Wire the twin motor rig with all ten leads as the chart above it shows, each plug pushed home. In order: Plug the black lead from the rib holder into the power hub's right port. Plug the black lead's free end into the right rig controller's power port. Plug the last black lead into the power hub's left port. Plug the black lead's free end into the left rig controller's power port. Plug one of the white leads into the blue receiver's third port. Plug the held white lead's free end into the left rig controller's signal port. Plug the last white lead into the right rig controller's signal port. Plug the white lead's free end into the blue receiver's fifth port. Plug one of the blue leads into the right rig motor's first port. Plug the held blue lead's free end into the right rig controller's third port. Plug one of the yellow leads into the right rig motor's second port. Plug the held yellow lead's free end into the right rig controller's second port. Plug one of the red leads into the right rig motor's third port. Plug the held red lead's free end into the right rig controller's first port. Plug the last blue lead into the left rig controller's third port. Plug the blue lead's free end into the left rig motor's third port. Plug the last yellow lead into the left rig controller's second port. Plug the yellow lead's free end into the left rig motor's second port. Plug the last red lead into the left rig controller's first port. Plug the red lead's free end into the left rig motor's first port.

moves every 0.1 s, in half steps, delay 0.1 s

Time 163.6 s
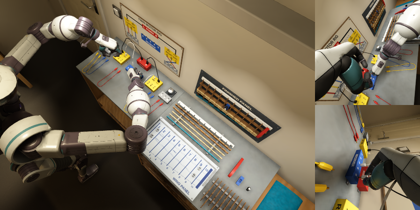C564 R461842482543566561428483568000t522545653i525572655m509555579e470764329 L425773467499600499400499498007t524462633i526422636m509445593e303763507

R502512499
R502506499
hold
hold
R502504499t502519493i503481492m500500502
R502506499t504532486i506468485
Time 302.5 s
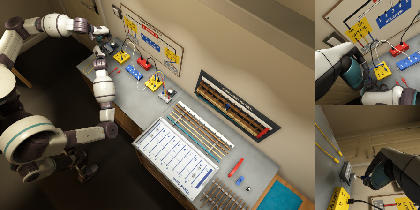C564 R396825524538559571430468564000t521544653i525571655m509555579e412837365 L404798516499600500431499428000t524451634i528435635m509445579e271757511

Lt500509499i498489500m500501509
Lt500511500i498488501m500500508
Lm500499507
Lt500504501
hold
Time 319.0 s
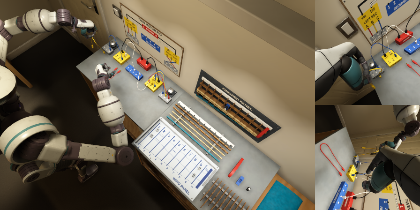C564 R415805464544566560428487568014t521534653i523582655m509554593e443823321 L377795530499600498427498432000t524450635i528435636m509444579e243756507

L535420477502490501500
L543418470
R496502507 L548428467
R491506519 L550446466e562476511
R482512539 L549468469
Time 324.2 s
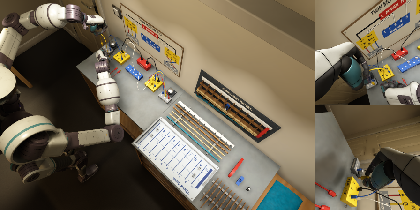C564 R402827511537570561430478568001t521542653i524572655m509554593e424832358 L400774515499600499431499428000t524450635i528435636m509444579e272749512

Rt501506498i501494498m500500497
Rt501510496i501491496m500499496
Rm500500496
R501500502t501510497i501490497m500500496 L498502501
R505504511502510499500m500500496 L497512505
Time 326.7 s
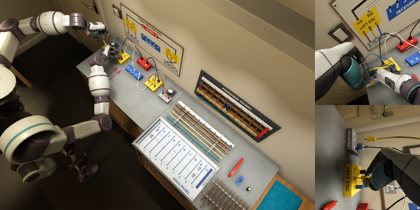C564 R417840527570565529480479596000t521543653i524570655m509556579e401837377 L395801529499600499431499428000t524450635i528435636m509444579e261759510

R497506497
R497508497t502511497i501491497m500500499
R500506500
R502510499
R501512498
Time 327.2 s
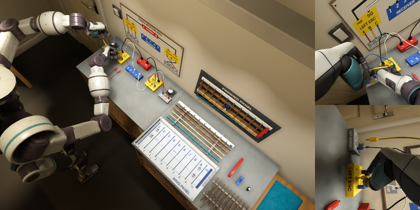C564 R416842526570565529480479596000t521544653i524571655m509556579e401837377 L395801529499600499431499428000t524450635i528435636m509444579e261759510

R499510498
hold
hold
hold
hold
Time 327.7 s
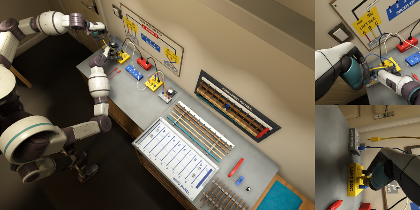C564 R416843526570565529480479596000t521544653i524571655m509556578e400838376 L395801529499600499431499428000t524450635i528435636m509444579e261759510

R502506499t503513496i502487495m500500501
Rt505525490i505475489m500500502
R504506501t507538482i508463480
R504506501t507538482
R504508501m500500499
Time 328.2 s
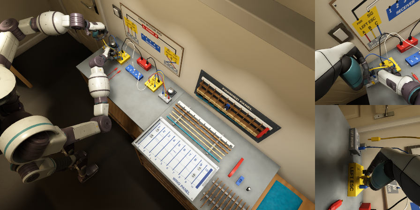C564 R416843526570565529480479596000t521545652i524570654m509556580e400838376 L395801529499600499431499428000t524450635i528435636m509444579e261759510

R504510501
R506514498
R505518496
R507522496
R507524496
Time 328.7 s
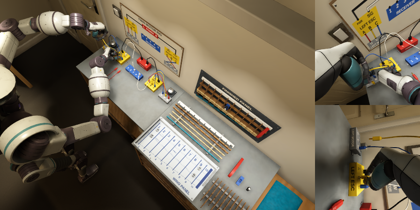C564 R417844526570565530480478595000t520546652i524570654m509556579e400838376 L394801529499600499431499428000t524450635i528435636m509444579e261759510

R507526496
R507528496
R509528495t507536483i508462480
hold
R508524500
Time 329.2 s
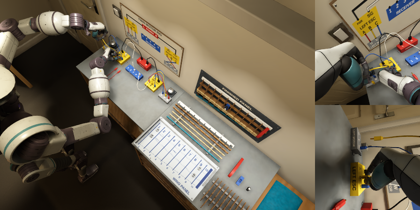C564 R416845526570564530479478595000t518548651i524572655m509556579e400839375 L394801528499600499431499428000t524450635i528435636m509444579e261759510

R507522502
R507514502
R507508502
R507506502
hold
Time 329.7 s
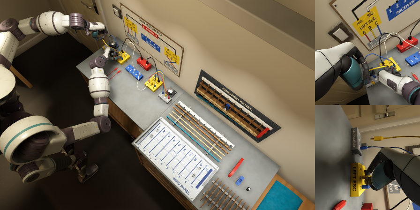C564 R416845526570565530480478595000t517548651i524571655m509556579e400838376 L395801529499600499431499428000t524450635i528435636m509444579e261759510

hold
Rt507527489i506470487
Rt502509497i502489497
Rt500499500i500501500
hold
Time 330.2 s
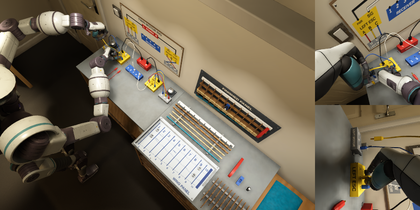C564 R417845526570565529480479596000t517547651i524572655m509556579e400838376 L395801529499600499431499428000t524450635i528435636m509444579e261759510

Rt501499500
Ri500500499
Rt501497500i500502499
Rt502492501i499505500m500499503 L500500500
Rt504489502i499506500m500497505
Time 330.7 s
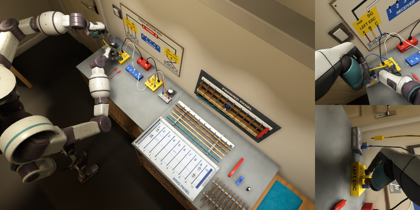C564 R417846526570565529480479596000t517546651i524576654m509555579e400838376 L395801529499600499431499428000t524450635i528435636m509444579e261759510

Rt505487502i499504500m500499509
Rt504488502i500501500m500501506
Rt502490502m500500504
Rt500491502m500500503
Rm500500503
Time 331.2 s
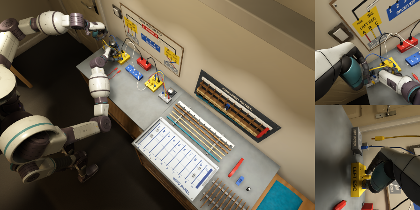C564 R417846527570565529480479596009t524537652i523580655m509554589e400838376 L394801529499600499431499428000t524450635i528435636m509444579e261759510

R504500499t499492502m500500503
R504494499501500504500m500500503
R502484501502498506500t498492502m500501502
R502476501t497493502
R502474501t496497501
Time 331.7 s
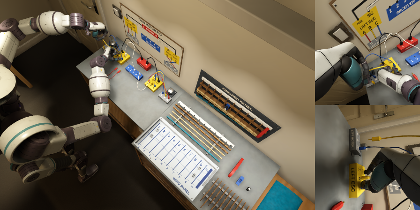C564 R417843527568567530480478595017t524530654i523580655m509554592e400838376 L395801529499600499431499428000t524450635i528435636m509444579e261759510

R502476501t496500500
R501478502t498504499
R498486501t500506499
Rt501506499
hold
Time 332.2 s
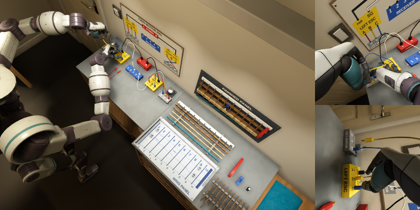C564 R417839527568567530479478595013t521534654i523580655m509555593e401836378 L395801529499600499431499428000t524450635i528435636m509444579e261759510

hold
hold
hold
R501500504502502499500t500503500i500499500
R504500505501502498500t500505500i500496501
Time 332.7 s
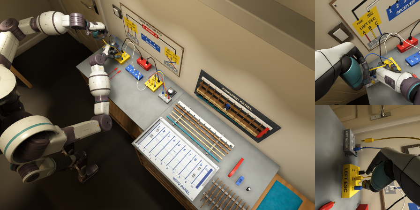C564 R417839527568566530480477595010t521537654i523580655m509555593e401836378 L395801529499600499431499428000t524450635i528435636m509444579e261759510

Rt500505500
R501500502t500505500i501495500
Rt500505500i501493500
R500500500t500505500i501493500
R499500498t500505500i501493500
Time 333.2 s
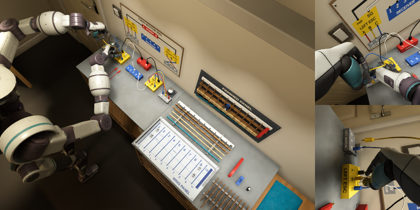C564 R417839528569566530480478595000t522544654i524572656m509555593e401836378 L395801529499600499431499428000t524450635i528435636m509444579e261759510

R501500496t500505500i501492499
Rt500506500i501493499
Rt500506499i501493498
R500508500t500508499
R500514500t500513497i501490497
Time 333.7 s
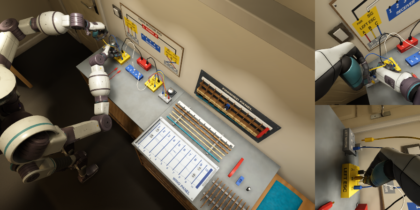C564 R417839527569566530480477595000t522547655i525565655m509555593e401837378 L395801529499600499431499428000t524450635i528435636m509444579e261759510

R500518500t502529489i504475489m500500497
R500522500t504542480i508460479m500499496
R500524500t505545477i509455475
R501526498m500500496
R503526497t506538481i508459478m500500496
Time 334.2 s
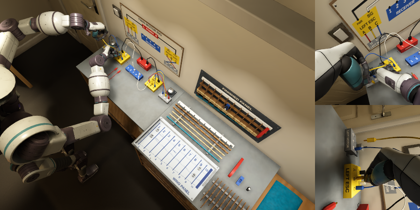C564 R417840527569565531480477595000t519554653i525566656m509554588e400837377 L394801528499600499431499428000t524450635i528435636m509444579e261759510

R503526497t506534484i507463481m500500496
R505528496t506529487i506467484m500500496
R505530496t506525490i506471487
R504524501t505520492i504475490m500501498
R503522503t505515495i504480493m500501500
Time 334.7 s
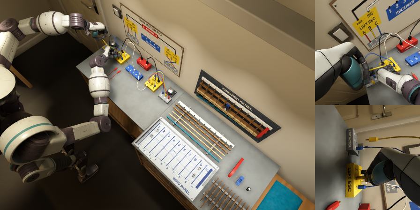C564 R417842527569565531480476595000t518554653i525566656m509555583e400838376 L395801528499600499431499428000t524450635i528435636m509444579e261759510

R503516503t505516494i504479492m500500501
R503512503t505517494i502478491m500500502
R502506501t505517494i499477491
R502502501t505518493i499477490
Rt507519493i504476490
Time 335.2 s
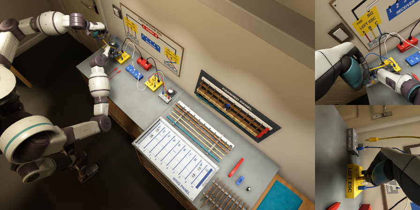C564 R417842527569566530480477595000t516555652i525565655m509555584e400838377 L395801529499600499431499428000t524450635i528435636m509444579e261759510

R504498499i504475490
R502500499t507521492i503475489
Rt506522491i502474488m500500499
hold
Rt506512495i502484493m500499502
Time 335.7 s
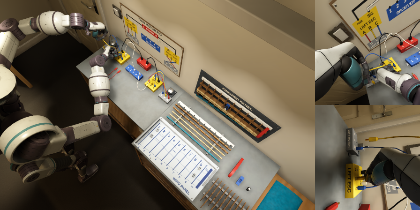C564 R417842527569566530480477595000t517555652i526564655m509555584e400838377 L395801529499600499431499428000t524450635i528435636m509444579e261759510

Rt505494500i499503499m500499506
Rt505480501i497517500m500500507
Rt506478501i497520500m500500507
Rt505481501i498516500
Rt501493500i499505500
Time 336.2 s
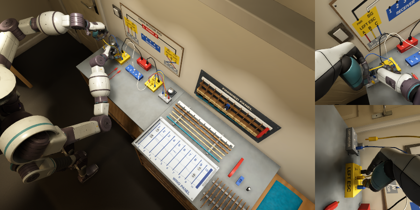C564 R417841527569566530480477595013t522536653i523583655m509554593e400838377 L395801529499600499431499428000t524450635i528435636m509444579e261759510

hold
Ri500498500
hold
Rt499499501
hold
R500500500t499498501
R489490497e502498501
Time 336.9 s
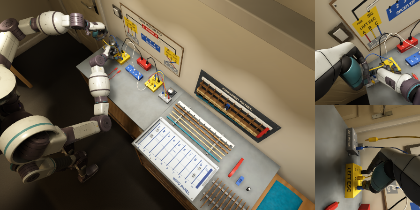C564 R417841527569566530480478595013t522535653i523582655m509554593e400838377 L395801529499600499431499428000t524450635i528435636m509444579e261759510

R475480495e500498500
R463470488502492501500t499500500
R456468480502484501500t500501500
R463472474501476502500
R471478471501468504500
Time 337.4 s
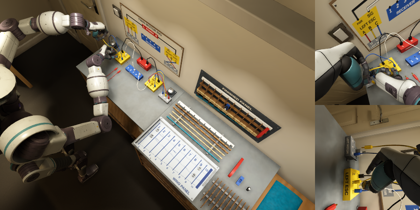C564 R409835524566566536473476593014t521533654i523582655m509554593e403838373 L395801529499600499431499428000t524450635i528435636m509444579e261759510

R477484471503464503500
R479488471503464503500
R479488473504464505500
R476486476504462505500
R468484484504464505500
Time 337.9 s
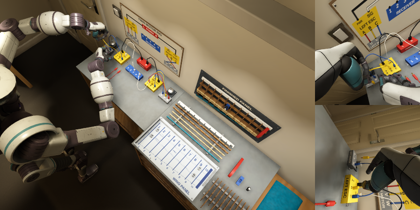C564 R401831517550566557446473579014t521534654i523582655m509554593e420833362 L395801529499600499431499428000t524450635i528435636m509444579e261759510

R462484499501468504500
R449486524501478504500
R441488547501488502500
R442496563
R456498568
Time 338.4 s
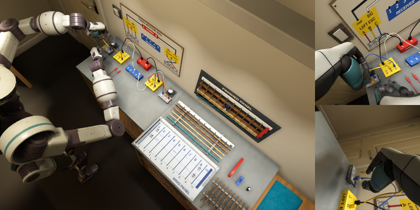C564 R388827523536565566431471566014t521534654i523582655m509554593e422827370 L395801529499600499431499428000t524450635i528435636m509444579e261759510

R487506554
R516512539
R529514527
R522510518
R509508510
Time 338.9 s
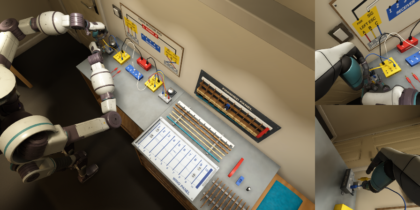C564 R388829535536566566431471567014t521534654i523582655m509554593e420823377 L395801529499600499431499428000t524450635i528435636m509444579e261759510

hold
hold
hold
Rt500503500i500499500
Rt500506500i500495500
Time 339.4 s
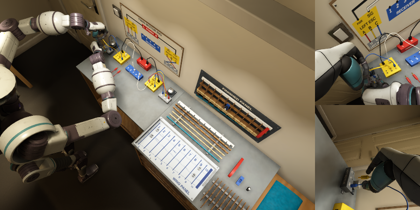C564 R388830536536566566431471566013t521534654i523582655m509554593e420823377 L395801529499600499431499428000t524450635i528435636m509444579e261759510

Rt500506500
Rt500506500i501495500
Rt500505500i501495500
Rt500505500i501495500
Rt500506499i500495500
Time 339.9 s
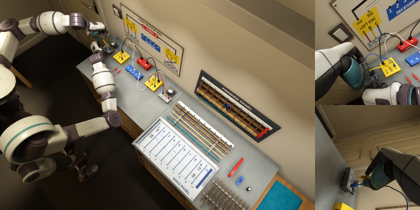C564 R388830536536565566431471566001t521543654i524574655m509554593e420823377 L395801529499600499431499428000t524450635i528435636m509444579e261759510

Rt500506499i500495500
Rt500504499i500497499m500500499
Rt500507498i501493497m500500497
Rt501510497i502489496m500499496
Rm500499496
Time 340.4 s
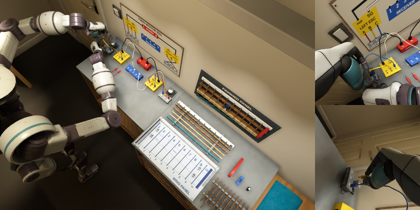C564 R388830536536566566431471566000t521545653i524573655m509554591e420823377 L395801529499600499431499428000t524450635i528435636m509444579e261759510

Rt501510497i502489497m500500496
Rm500500496
Rm500500496
hold
Rm500500496
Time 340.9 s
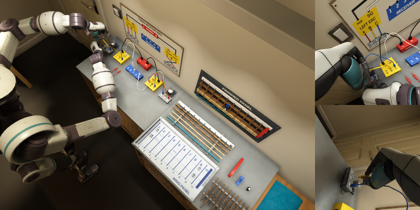C564 R388830536536566566431471566000t522545653i524572655m509554585e420823377 L395801529499600499431499428000t524450635i528435636m509444579e261759510

hold
Rm500500496
hold
Rm500501498
hold
Lt501491493i501508494m500501503
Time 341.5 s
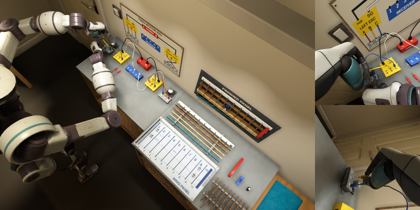C564 R388830536536566566431471566000t522545653i524572655m509554580e420823377 L395801529499600499431499428000t524450635i528435636m509444579e261759510

Rm500502499 Lt500502497i499496498m500502509
Lt500510499i499489499m500501508
Lt500511499i498487500m500500511
Lt500509501i499491501
hold
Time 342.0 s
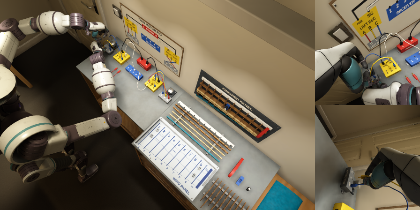C564 R388830536536566566431471566000t522545653i524572655m509556579e420823377 L395801529499600499431499428006t524460633i526423635m509446592e261759510

Lt500501500
hold
hold
L500498500
L497484503
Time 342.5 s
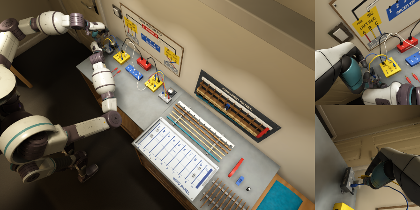C564 R388830536536566566431471566000t522545653i524572655m509556579e420823377 L395801529499600499431499428007t524461633i526422635m509445593e261759510

L493466504
R495500504498510499500 L485448507500504500500
R490500509495522497500 L477440507500510500500
R484502511494532495500 L459444510500520500500
R483502513494536495500e417532535 L443456511500528500500
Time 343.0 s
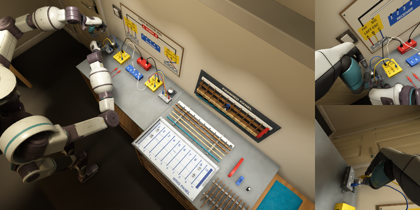C564 R387830537545567559440473576000t522545653i524572655m509556579e410828381 L390788530499600499425499434007t524461633i526422635m509445593e256755510

R483502513494540493500e437510542 L436466511499534498500
R486500515494540493500e462484549 L435472507498538499500
R487502519494540493500e477466557 L437476506498538501500
R489506526494538493500e483452563 L437476506498536501500
R495510539494532495500e488438570 L437478506498536501500
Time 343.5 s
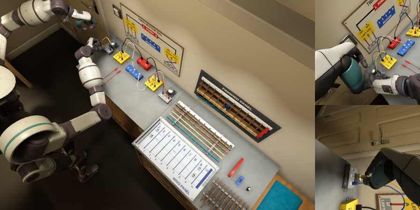C564 R385832541565567536469480593000t522545653i524572655m509556579e400823394 L373780532499600500408499462007t524461633i526422635m509445593e239752506

R503514551497524497500e493430569 L436476509500538500500
R514524548498514499500e505438551 L438476508500538500500
R525532534e515454529 L440480508498534501500
R530532518500500500500e524466512 L451482504498528501500
R525526507e526472505 L465486502498522501500
